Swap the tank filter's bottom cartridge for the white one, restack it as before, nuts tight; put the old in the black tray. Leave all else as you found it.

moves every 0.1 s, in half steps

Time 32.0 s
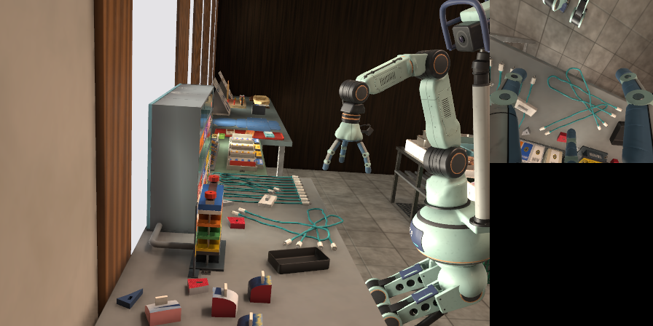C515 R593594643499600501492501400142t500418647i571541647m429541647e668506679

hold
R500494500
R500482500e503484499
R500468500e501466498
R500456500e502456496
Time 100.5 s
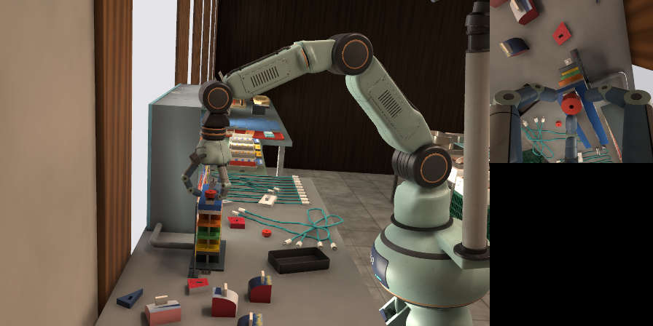C515 R483592535500600500450500587044t500470632i526515633m474515633e563501553

R500500500500616500500
R500500500500618500500
R500500500500616500500
R500500500501618498500
R500500500501608498500t500504500i495497500m505497500
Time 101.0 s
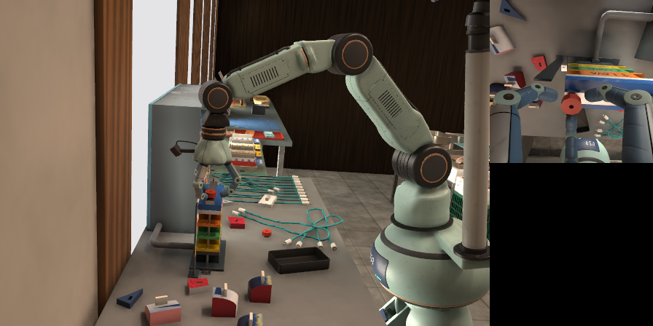C515 R483592535500600500556500583044t500470632i526515633m474515633e563501553

R500500500500568500500t500510500i489494500m510494500
Rt500513500m510494500
Rt500511500i494497500
Rt500499498i497498497m503499497
Rt500502496i492495493m507496494
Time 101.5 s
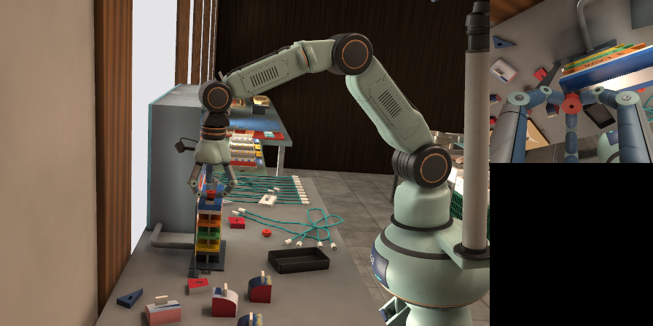C515 R483592535500600500578500563026t500480633i519511634m482510633e563501553

Rt500505494i488493490m511493491
Rt500505497i490495493m509495494
R498498499500492500500m508496495
R498496499500452500500i491495495
R500496500500408500500i491494494m509496494
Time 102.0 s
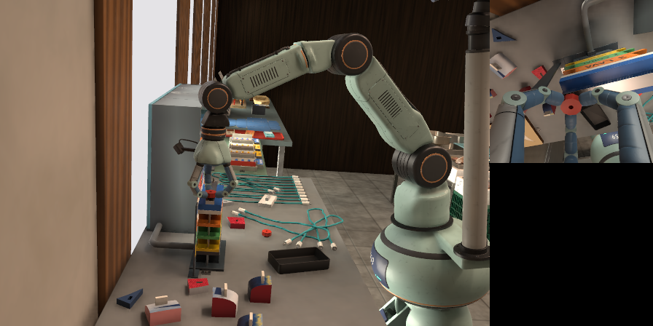C515 R483593535500600500567500574024t500479631i517510631m482509631e563501553

R500498500499388502500t500506497i489493493m511495493
R501498498499384502500t500507496i488492492m513495492
R501498498499382502500t500508495i487492491m513494491
R501498498500384500500
R500498500500384500500
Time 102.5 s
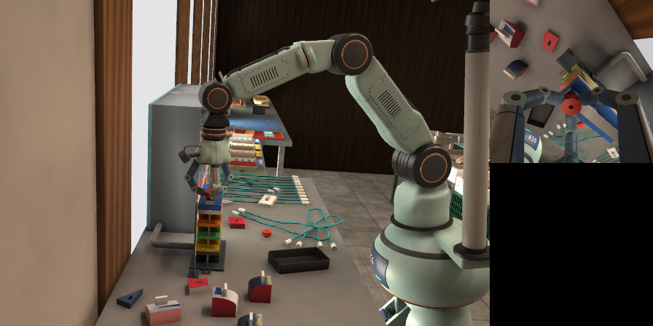C515 R483593535500600500465500594024t500480631i517510632m483509631e563501553

R501498498499384502500
R501498498499384502500
R501498498500384500500
R501496498500384500500
R501496498499382502500
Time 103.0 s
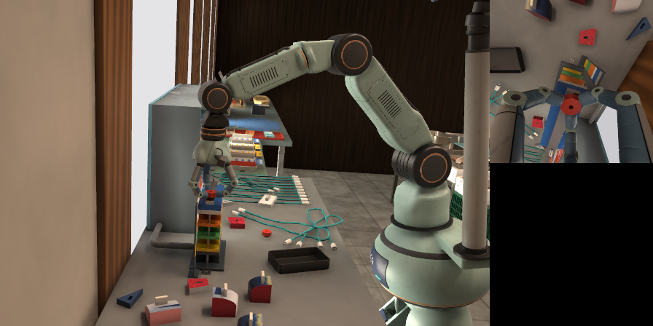C515 R483593535500600500401500511024t500480631i517510632m483509631e563501553

R500498500497382501500
R500498500500382500500
R502498501500382500500
R502498501499382502500
R500498500499384502500
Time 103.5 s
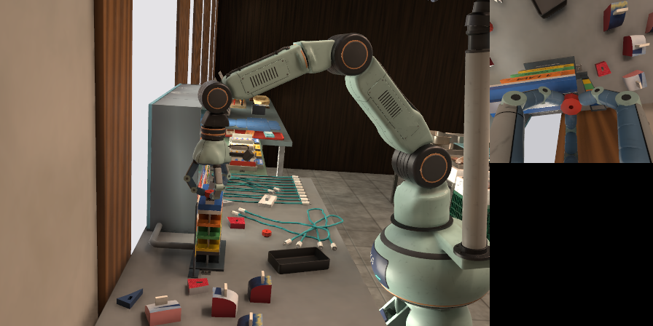C515 R483593535500600500447500416024t500480631i517510632m483509631e563501553

R500496500500384500500
R500496500500382500500
R500498500497382501500
R500498500497384501500
R500498500499382502500
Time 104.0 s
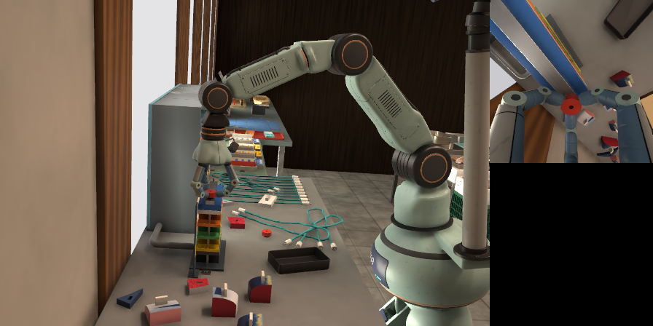C515 R483593535500600500551500414024t500480631i517510632m483509631e563501553

R500498500499382502500
R500498500500390500500t500505497i490493493m510496494
R500498500500432500500t500502499i496497498m504498498
Rt500499500i501500500m499500500
Rt500497500i503502500m497502500
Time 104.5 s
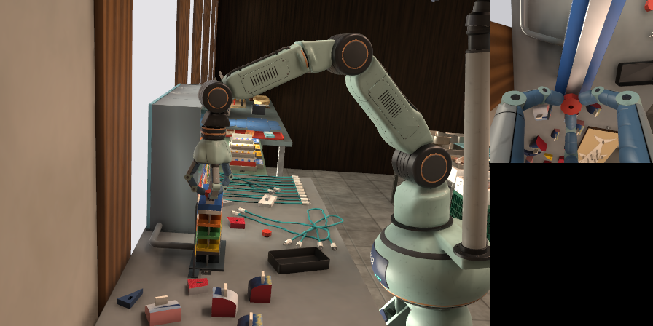C515 R483592535500600500596500472025t500479631i518510632m482509632e563501553

R500498500500500500500t500495500i504503500m496503500
Rt500491501i508505500m492505500
R500500500t500493501i506504500m494504501
Rt500496501i504502500
hold
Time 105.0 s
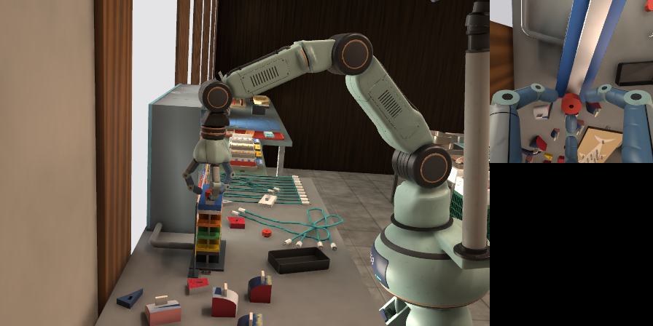C515 R483592535500600500596500472043t500470632i526515632m475514632e563501553

hold
R500500500500550500500
R500500500501598498500
R500500500501614498500
R500502500500616500500
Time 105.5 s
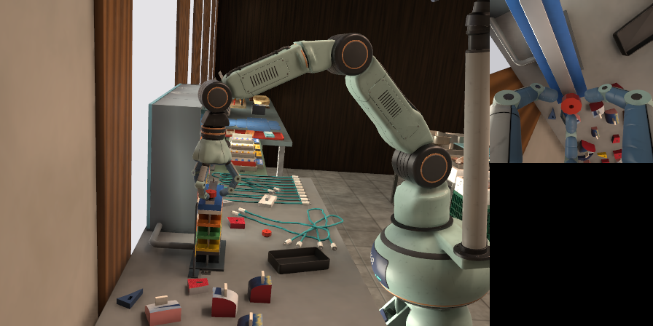C515 R483592535500600500556500417044t500470632i526515632m474515632e563501553

R500500500500616500500
R500500500501616498500
R500500500501616498500
R500502500501616498500
R500500500501618498500
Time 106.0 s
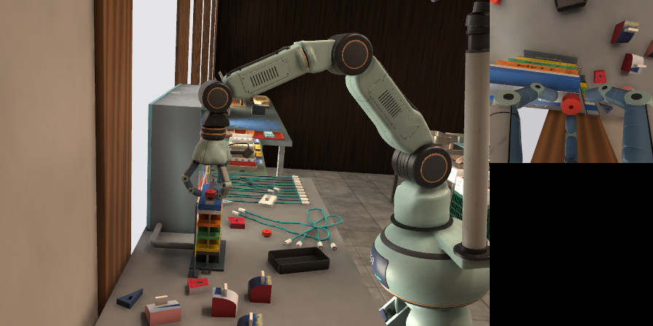C515 R483592535500600500451500413044t500470632i526515632m474515632e563501553

R500500500500618500500
R500500500500616500500
R500500500501616498500
R500502500501616498500
R500502500500618500500
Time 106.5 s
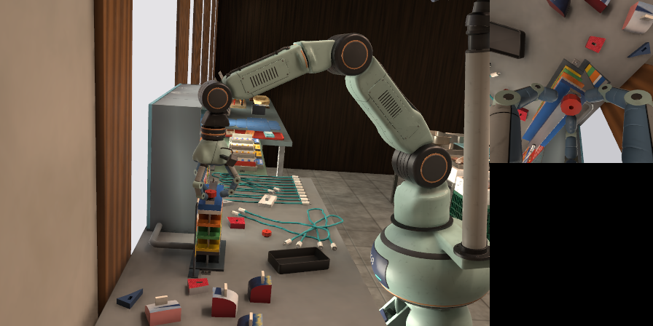C515 R483593535500600500400500505044t500470632i526515632m474515632e563501553

R500500500500616500500
R500498500501616498500
R500500500501616498500
R500500500500618500500
R500500500500616500500
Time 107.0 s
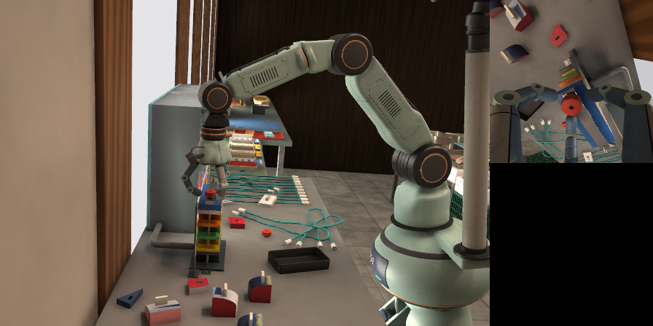C515 R483592535500600500460500592044t500470632i526515632m474515632e563501553

R500500500501616498500
R500500500501618498500
R500500500500618500500
R500500500502616501500
R500500500501608498500t500504500i495497500m505497500
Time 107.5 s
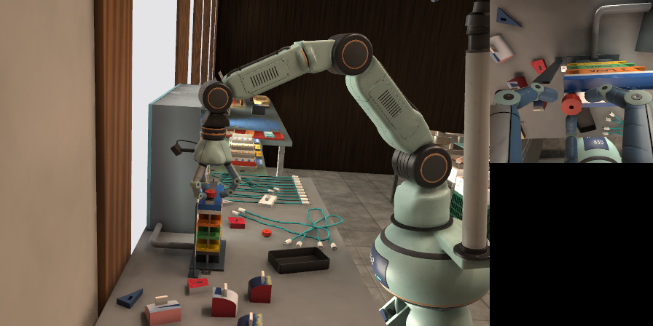C515 R483592535500600500563500578043t500470632i526515632m474515632e563501553

R500500500501568498500t500510500i490494500m510494500
R500500500500524500500t500513500m510494500
R500500500t500511500i491495500m505498500
Rt500501500i499500500m501500499
Rt500500497i494497496m507496495
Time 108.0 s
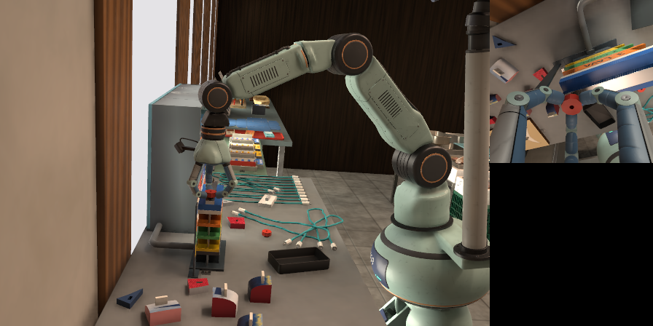C515 R483592535500600500578500563026t500479633i518511633m481511633e563501553

Rt500504495i488493491m513492491
Rt500505495i489493492
R500498500500492500500i490494493m511494493
R498498499500452500500t500505497
R498498499500408500500
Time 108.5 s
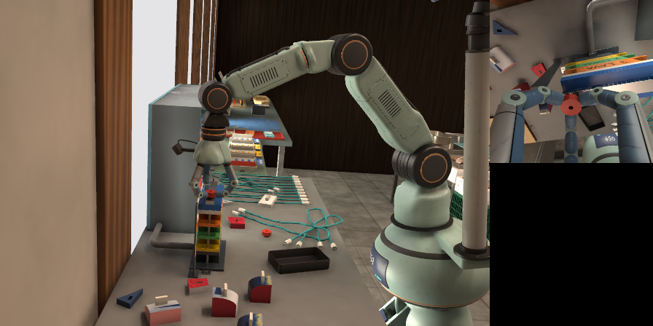C515 R483593535500600500559500581024t500479631i517510632m483509632e563501553

R498498499499388502500t500506497i489494493m512494493
R499498497499382502500t500507496i488493492m513493491
R501498498499384502500t500508495i487492490m515492490
R501498498499382502500
R501498498500384500500
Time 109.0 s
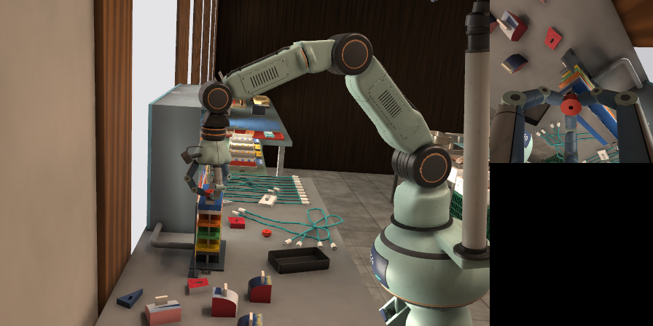C515 R483593535500600500455500589023t500479631i517510631m483509632e563501553

R501498498500382500500
R501498498499382502500
R501498498499384502500t500508495
R501498498500384500500
R501498498500382500500
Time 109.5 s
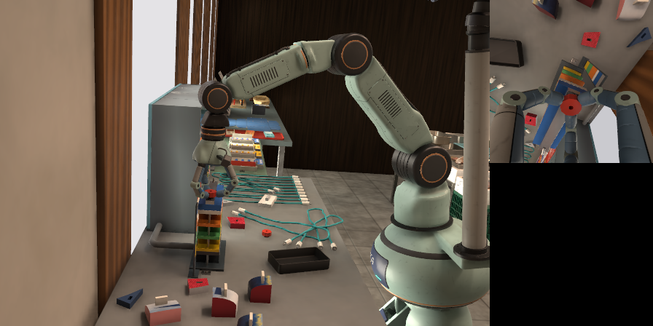C515 R483593535500600500400500500023t500479631i517509631m483509632e563501553

R501498498500382500500
R502498501499382502500
R502498501499384502500
R502498501500384500500
R500498500500384500500
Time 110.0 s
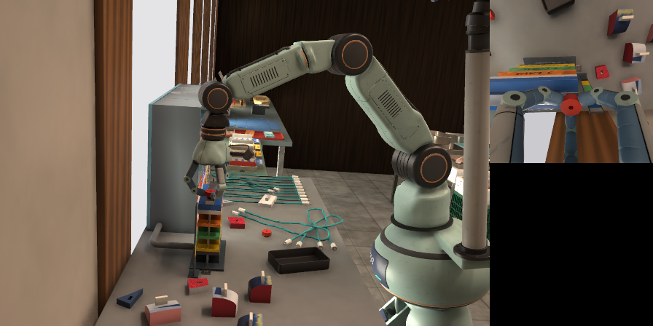C515 R483593535500600500456500410023t500479631i517509631m483509632e563501553

R500498500500384500500
R502498501499382502500
R500498500497382501500
R500498500498384499500
R500500500500384500500
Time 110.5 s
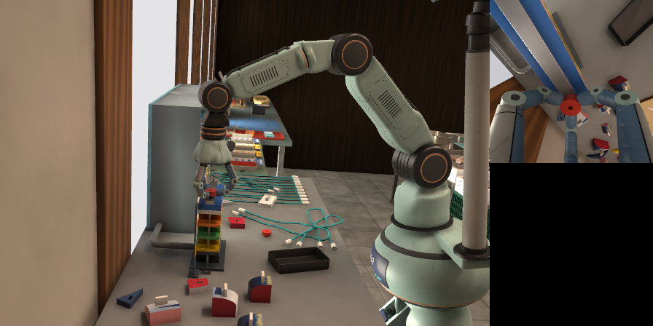C515 R483592535500600500560500420023t500479631i517508631m483509632e563501553

R499500502499382502500
R499498502499390502500
R500496500500432500500
R500494500500476500500
hold
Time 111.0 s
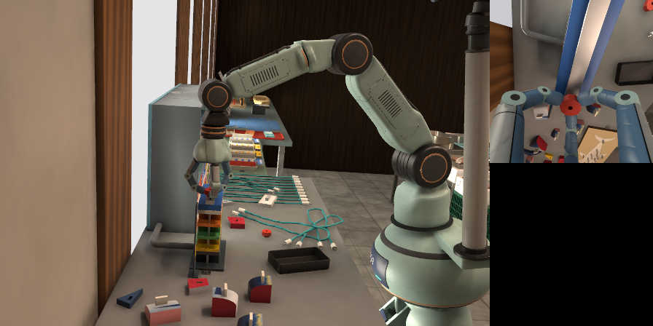C515 R483591535500600500596500472023t500479631i517508630m483509632e563501553

Rt500505498i491495496m510493494
Ri492496496m509493494
hold
R500498500t500505497m509495494
R500490500t500504497i493497496m507496495
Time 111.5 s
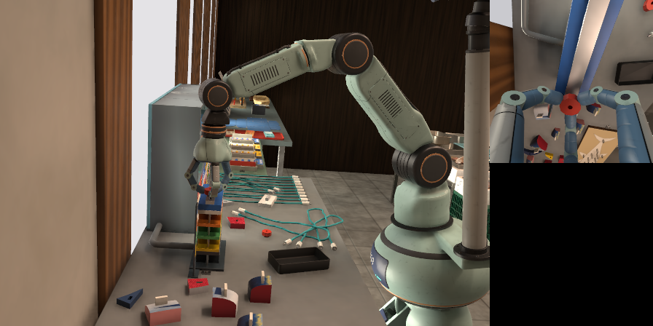C515 R483591535500600500596500472024t500478632i517508631m483509632e563501553

R500482500t500503498i494497497m507496496
R498486499i495498497m506496496
Ri495498498m506497497
R500500500i496498498m505497497
hold
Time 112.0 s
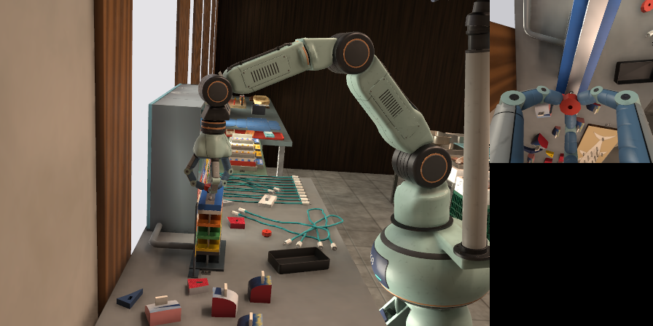C515 R483589535500600500596500471025t500478631i517508632m483508632e564501553

R502498501t500503499
R511486497500502500500
R525476491500508500500
R555494482500524500500
R580524475502540501500
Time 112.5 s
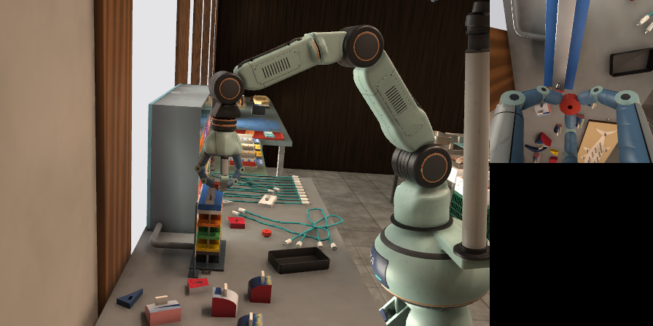C515 R492587532500600500591500459025t500477632i517508632m483508632e569496553

R586548471502554501500
R581562473500564500500
R568578480500568500500
R554592484500570500500
R539600487500570500500
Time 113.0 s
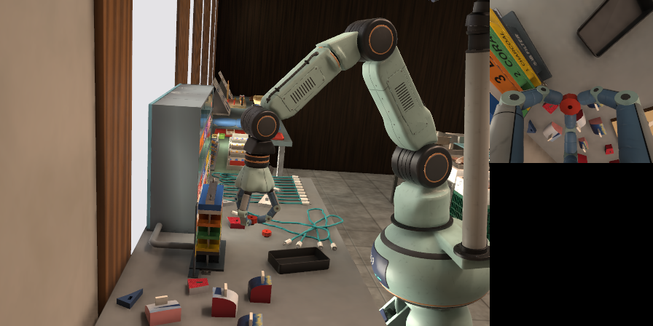C515 R511608526498600501551501414025t500477632i517508632m483508632e576492551

R524602493502566501500
R514606496501560503500
R505604498499548502500
R503590499500530500500
R502572501500512500500
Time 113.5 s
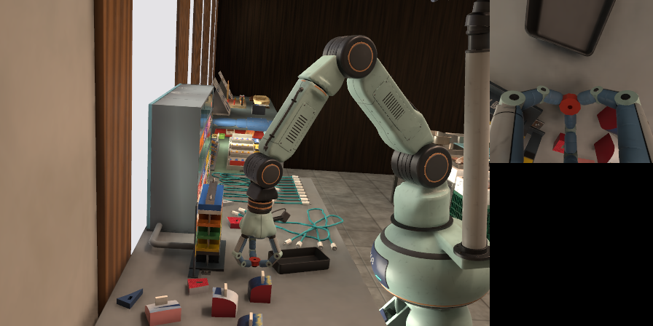C515 R513635525498600502511502401025t500477632i517508632m483508632e563503545

R500546500
R500526500
R500514500
R500508500
R500504500
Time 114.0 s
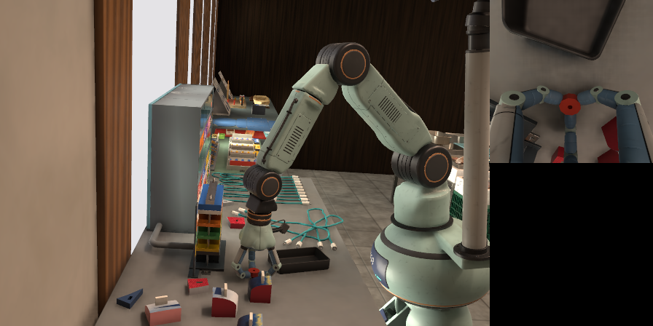C515 R513641525498600502511502401025t500477632i517508632m483508632e559507544

hold
hold
Rt500502499i497499499m503498499
Rt500500499i499500500m501500500
Rt500498500i502501500m498501500
Rt500496500i504502500m496502500
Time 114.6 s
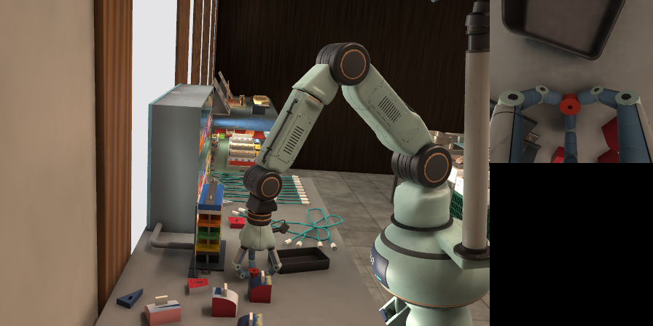C515 R513641525498600502511502401028t500476632i519509632m481509632e559507544

Rt500492501i508505500m492505500
Ri508505500m492506500
Rt500497500i505504500m495504500
hold
R500494500t500501500
